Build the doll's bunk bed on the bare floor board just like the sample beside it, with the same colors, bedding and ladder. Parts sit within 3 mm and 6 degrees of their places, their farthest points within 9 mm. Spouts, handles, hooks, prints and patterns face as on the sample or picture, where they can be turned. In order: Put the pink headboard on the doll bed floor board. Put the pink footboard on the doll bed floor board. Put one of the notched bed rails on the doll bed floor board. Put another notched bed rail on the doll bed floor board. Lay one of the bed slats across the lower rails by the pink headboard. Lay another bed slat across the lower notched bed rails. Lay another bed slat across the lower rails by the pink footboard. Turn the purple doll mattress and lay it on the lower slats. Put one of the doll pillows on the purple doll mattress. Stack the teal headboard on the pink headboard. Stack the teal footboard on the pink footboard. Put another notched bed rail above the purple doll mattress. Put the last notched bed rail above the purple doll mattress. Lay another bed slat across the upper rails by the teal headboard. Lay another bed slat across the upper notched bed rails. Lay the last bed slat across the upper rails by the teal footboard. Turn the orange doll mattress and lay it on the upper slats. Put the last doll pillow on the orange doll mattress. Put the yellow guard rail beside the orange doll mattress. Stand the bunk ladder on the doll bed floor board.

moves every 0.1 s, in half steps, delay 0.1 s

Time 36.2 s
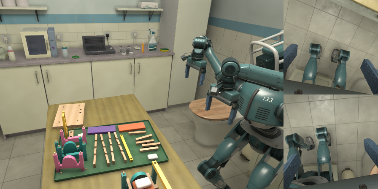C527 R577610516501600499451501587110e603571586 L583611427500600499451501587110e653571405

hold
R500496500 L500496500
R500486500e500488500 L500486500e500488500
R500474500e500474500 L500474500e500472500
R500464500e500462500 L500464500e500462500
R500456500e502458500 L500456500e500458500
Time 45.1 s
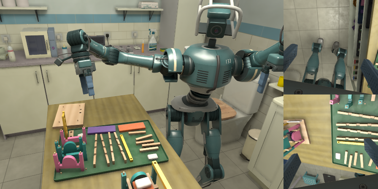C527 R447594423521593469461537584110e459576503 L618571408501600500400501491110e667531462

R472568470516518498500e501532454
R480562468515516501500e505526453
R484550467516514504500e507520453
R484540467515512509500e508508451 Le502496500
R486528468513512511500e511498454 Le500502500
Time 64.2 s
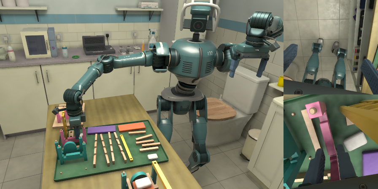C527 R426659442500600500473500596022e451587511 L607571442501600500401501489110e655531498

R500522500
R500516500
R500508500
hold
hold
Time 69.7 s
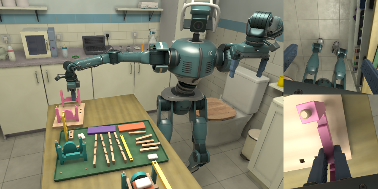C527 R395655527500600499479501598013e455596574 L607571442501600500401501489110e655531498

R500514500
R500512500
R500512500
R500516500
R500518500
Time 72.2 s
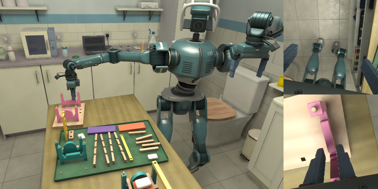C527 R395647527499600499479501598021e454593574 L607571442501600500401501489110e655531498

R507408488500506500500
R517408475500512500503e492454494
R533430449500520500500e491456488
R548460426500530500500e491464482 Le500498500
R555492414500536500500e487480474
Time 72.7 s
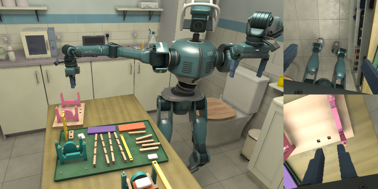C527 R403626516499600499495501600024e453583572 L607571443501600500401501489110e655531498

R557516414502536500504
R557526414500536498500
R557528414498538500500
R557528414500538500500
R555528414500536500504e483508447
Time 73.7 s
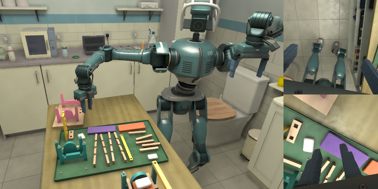C527 R436642466501600500563499577036e445583542 L607571442501600500401501489110e655531498

R555528414498536500500
R557528416498536500500
R555528416498536500504
R557530414500536500500
R555528416500536500500
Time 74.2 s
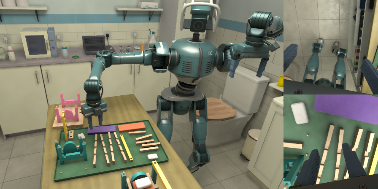C527 R451649444501600500584499554040e448585519 L607571443501600500401501489110e655531498

R550524426498532500500
R540520438498526500500e524502438
R530514455498518500500
R518508473498512500503
R507504488
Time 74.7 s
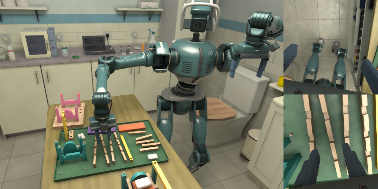C527 R461655429501600500594500533043e454586503 L607571442501600500401501489110e655531498

hold
hold
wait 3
R500508500500500500494
R500514500500500500484
R500520500
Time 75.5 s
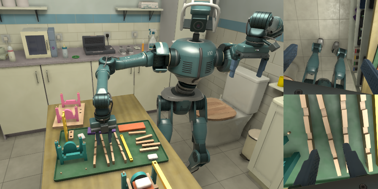C527 R461655429501600499594500533033e455587503 L607571442501600500401501489110e655531498

R500526500500500500491
R500532502
R500536500
R500534500
R500530500
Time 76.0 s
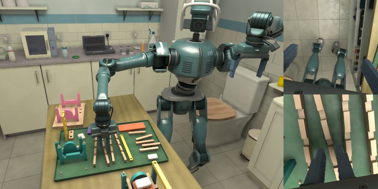C527 R461664429501600500594500533019e455589501 L607571442501600500401501489110e655531498

R500524500
R500518500
R500508500
hold
hold
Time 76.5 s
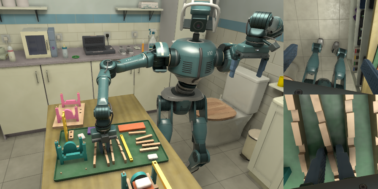C527 R461668429501600500594500533019e456590501 L607571442501600500401501489110e655531498

R500500500502500500481
hold
hold
hold
hold
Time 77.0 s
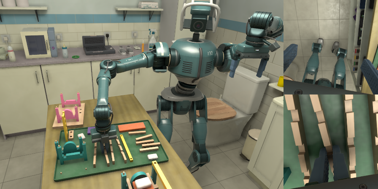C527 R461668429501600500594499533009e456590500 L607571442501600500401501489110e655531498

hold
R500494500
R500484502
R494468508
R484450520
R470444538500502500500
R455446559500504500500
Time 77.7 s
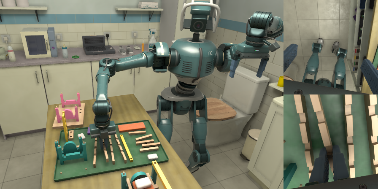C527 R458660432501600500594499533009e452587507 L607571442501600500401501489110e655531498

R446452573500504500500
R443458576500504500500
R441462579500504500500
R439464579500504500500
R441464579502504500500
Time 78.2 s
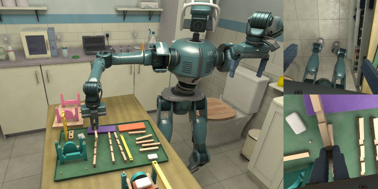C527 R443648453500600499596500530009e446583530 L607571442501600500401501489110e655531498

R441464579502504500500
R441464579500504500500e497500571
R441466579500504500500e500506568
R441466579502504500500
R441464579502504500500
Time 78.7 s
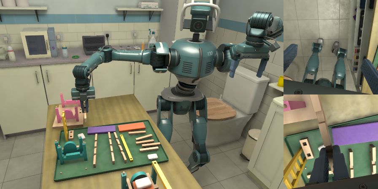C527 R426637474500600499597500526009e446583549 L607571442501600500401501489110e655531498

R442466580500506500500
R442472580
R443488576500504500500e507504537
R446508571500504500500e508508533
R455534559e507506529
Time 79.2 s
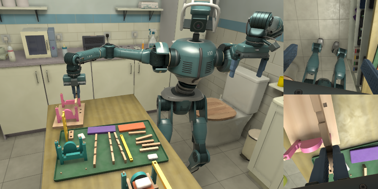C527 R409632498501600499598500522009e449583561 L607571442501600500401501489110e655531498

R469560541500502502500e504504517
R484566520e502508508 Le498500500
R494556508e500508500
R499540502500500500500e500506498
R502526500e500506498
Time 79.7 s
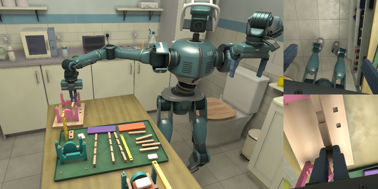C527 R404647504500600499598500521009e449585564 L607571442501600500401501489110e655531498

R501514498
hold
hold
hold
R500508500
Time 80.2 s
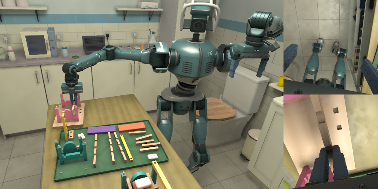C527 R404649504500600499598500521009e449585564 L607571442501600500401501489110e655531498

R498516500
R498518500500502500500
R500518500
R500516500
R500512500
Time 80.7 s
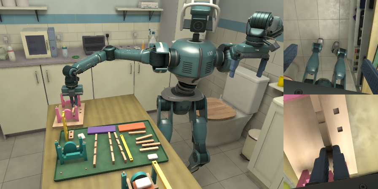C527 R404653504500600499598500520009e449586563 L607571442501600500401501489110e655531498

R500512502
R500516502
R500518500
R500516500
R500512500
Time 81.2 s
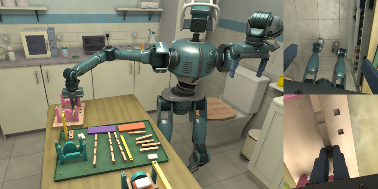C527 R404657504500600499598500520009e449586562 L607571442501600500401501489110e655531498

R500508500
R500506500
hold
hold
R500504500500500498510
R500504500500500498508
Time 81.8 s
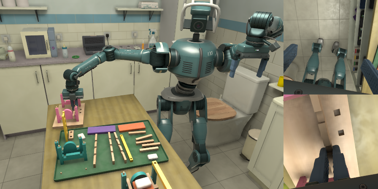C527 R404658504500600500598500520009e449586562 L607571443501600500401501489110e655531498

hold
hold
R500494500
R500484500
R500470500e504500509
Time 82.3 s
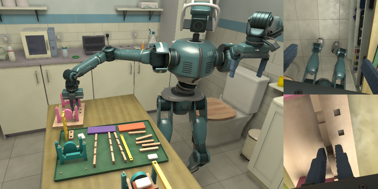C527 R404657504501600500598499520017e449586562 L607571442501600500401501489110e655531498

R500456500e502498508
R501442498e501492506
R506428492e501492504
R519424479500500500503
R537430460
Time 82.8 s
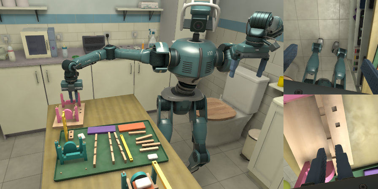C527 R407638501500600499598500520017e449584563 L607571443501600500401501489110e655531498

R553450439500498500505
R563476429
R568498423500498500509e488504462
R569510421e488506453
R567516421e491502449
